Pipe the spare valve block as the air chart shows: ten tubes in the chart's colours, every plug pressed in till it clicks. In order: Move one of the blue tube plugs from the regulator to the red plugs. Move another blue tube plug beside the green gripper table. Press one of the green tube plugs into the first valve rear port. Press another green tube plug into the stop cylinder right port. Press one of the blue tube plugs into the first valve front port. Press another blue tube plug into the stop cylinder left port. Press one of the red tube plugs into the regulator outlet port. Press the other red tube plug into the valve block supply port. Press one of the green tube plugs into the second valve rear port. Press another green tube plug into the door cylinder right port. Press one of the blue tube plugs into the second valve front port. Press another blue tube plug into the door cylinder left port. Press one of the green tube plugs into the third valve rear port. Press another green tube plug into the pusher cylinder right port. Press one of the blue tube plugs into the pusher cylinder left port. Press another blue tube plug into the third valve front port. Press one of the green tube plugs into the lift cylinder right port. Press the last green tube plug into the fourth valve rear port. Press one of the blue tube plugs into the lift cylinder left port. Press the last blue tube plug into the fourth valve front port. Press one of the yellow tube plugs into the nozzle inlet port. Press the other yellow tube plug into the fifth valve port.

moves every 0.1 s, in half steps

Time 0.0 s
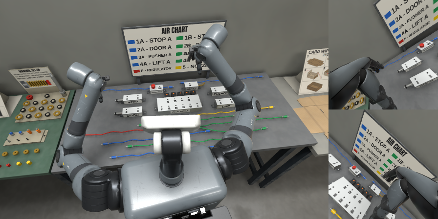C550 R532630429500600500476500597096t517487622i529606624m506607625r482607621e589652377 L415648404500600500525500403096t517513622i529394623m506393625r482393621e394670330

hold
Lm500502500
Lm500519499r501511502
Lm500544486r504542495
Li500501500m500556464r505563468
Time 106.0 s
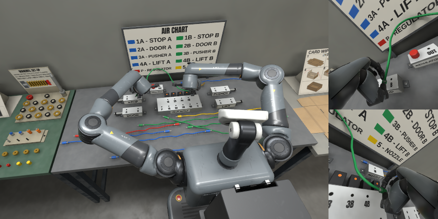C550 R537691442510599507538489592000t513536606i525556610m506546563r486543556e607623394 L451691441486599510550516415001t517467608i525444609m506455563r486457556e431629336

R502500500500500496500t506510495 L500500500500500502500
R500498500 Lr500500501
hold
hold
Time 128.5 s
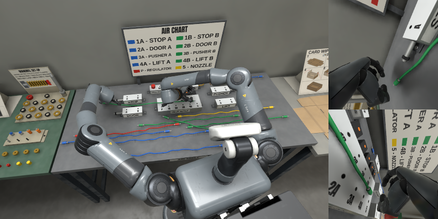C550 R536690433576565505510481598010t517528607i526565609m506544575r487540567e572619387 L393698439443581510502514401010t517472607i526435609m506456575r487459566e430633328

hold
hold
R502508500 L500512502502496500500
R502516500500498498500 L498526506502494502500
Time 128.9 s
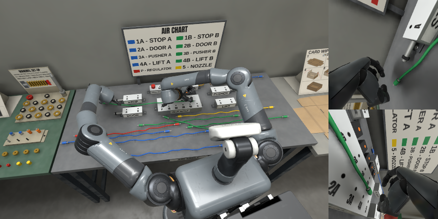C550 R536690433576564505509481598010t517528607i526565609m506544575r487540567e572619387 L393698439442581510503515401010t517472607i526435609m506456575r487459566e430633329

R504530500500496498500 L497542508500492504500
R504538500 L499550508500492502500
R502538500498498500500 L500546504
R500532500 L500534500
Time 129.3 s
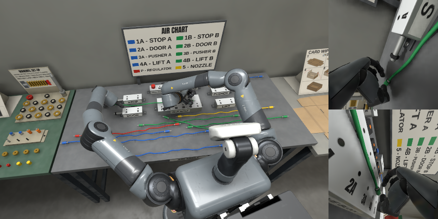C550 R537697434577564506507482598010t517528607i526565609m506544575r487540567e571622388 L392708441441580507508515401010t517472607i526435609m506456575r487459566e433637334

R500522498 L500522498
R500512498 L500510498
R500506500 L500506498
R500504500500500500500 Li500501500
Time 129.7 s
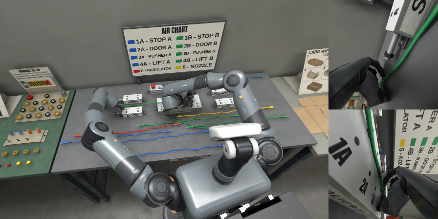C550 R537700434577564507507482598010t517528607i526565608m506544575r487540567e570624389 L392710441441580508508515401010t517472607i526435609m506456575r487459566e433638334

hold
Ri500500501 Lt500501501
hold
L498506502
L494504502
hold
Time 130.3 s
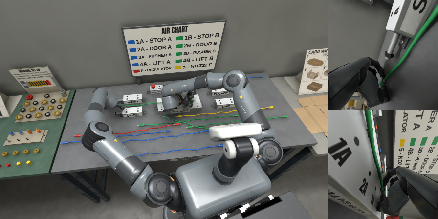C550 R537700434577564507507481598010t517528607i526565609m506544575r487540567e570624389 L392710441441580508508515401009t517472608i526436609m506456575r487459566e433638334

L496506500
hold
Ri500500501
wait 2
Rt500504500i499495500 Lt500496500i499505500
hold
Rt500504500
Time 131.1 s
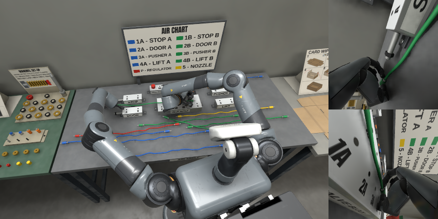C550 R537700434577564507507481598006t517530607i525562609m506544575r487540567e570624389 L392710441441580508508515401005t517470608i525439608m506456575r487459566e433638334

Ri499495500 Lt500498500i499504501
Ri499495500 Li499504501
Rt500501500i499495500 Lt500498500
Rt500498500i500499500 Lt501494496i499506496m500500499r500500499
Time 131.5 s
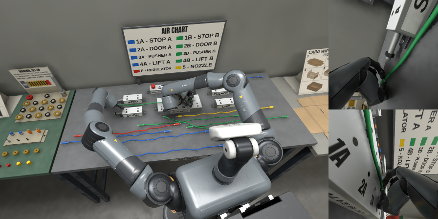C550 R537700434577564507507481598003t517532608i525559609m506544575r487540567e570624389 L392710441441580508508515401003t517468608i525442609m506456575r487459566e433638334

Rt501507497i499492496m500500499r500500499 Lt503485492i499513491m500500497r500500497
Rt503516492i499485490m500500497r500500497 Lt504479487i499519485
Rt504522487i498480485 Lt504480489i499519486m500500497r500500497
R498504500t504521488i498481486m500500497r500500497 Lt505479489i498521486m500500497r500500497
